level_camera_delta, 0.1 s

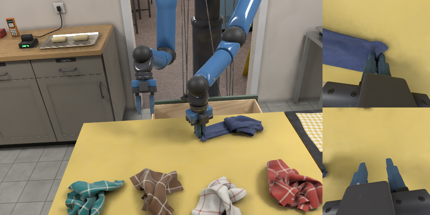R -106 626 957, -1 87 -50, -100 0 1, 40. L 105 732 928, 4 100 2, -92 5 -40, 8. Base. Camera 1547, -4 54 84, 100 7 0

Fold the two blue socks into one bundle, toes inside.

R500500500 L500498500500500500497 B500500500
